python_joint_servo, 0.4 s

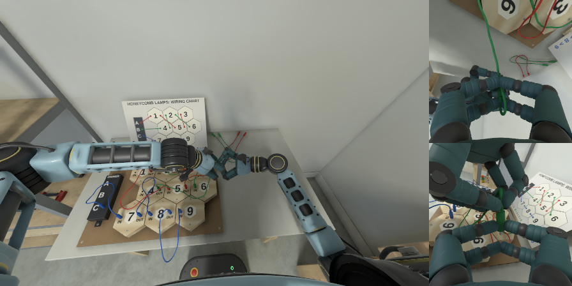R joints 0 20 -11 109 84 -64 7, 451 -46 186, 27 92 -28, 93 -19 30, 5, tips 18 -10 108, 19 11 108, -19 5 107, -19 -5 107. L joints 83 35 -98 120 -124 51 125, 435 -38 209, 34 -51 -79, 86 51 4, 0, tips 19 4 110, 19 -6 111, -19 -8 109, -19 9 109. Torso joints 773. Base. Head -5 48. Camera 132 -7 672, 67 -6 -74, -9 -100 0
right.servo_j([-0.004, 0.354, -0.190, 1.901, 1.463, -1.109, 0.114])
right.gripper.move(0.005)
right.move_thumb(0.018, -0.010, 0.108)
right.move_index(0.019, 0.011, 0.108)
right.move_middle(-0.019, 0.005, 0.107)
right.move_ring(-0.019, -0.005, 0.107)
left.servo_j([1.448, 0.620, -1.705, 2.095, -2.158, 0.892, 2.178])
left.gripper.move(0.000)
left.move_thumb(0.019, 0.004, 0.110)
left.move_index(0.019, -0.006, 0.111)
left.move_middle(-0.019, -0.008, 0.109)
left.move_ring(-0.019, 0.009, 0.109)
torso.move(0.773)
base.move(0.000, 0.000, 0.000)
head.move(-0.087, 0.837)

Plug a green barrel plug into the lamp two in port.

right.servo_j([0.055, 0.371, -0.209, 1.856, 1.498, -1.181, 0.121])
right.gripper.move(0.020)
right.move_thumb(0.018, -0.019, 0.108)
right.move_index(0.019, 0.020, 0.109)
right.move_middle(-0.019, 0.016, 0.108)
right.move_ring(-0.019, -0.016, 0.108)
left.servo_j([1.448, 0.620, -1.705, 2.097, -2.159, 0.892, 2.180])
left.move_thumb(0.019, -0.001, 0.105)
left.move_index(0.019, 0.003, 0.103)
left.move_middle(-0.019, -0.002, 0.104)
left.move_ring(-0.019, 0.002, 0.104)
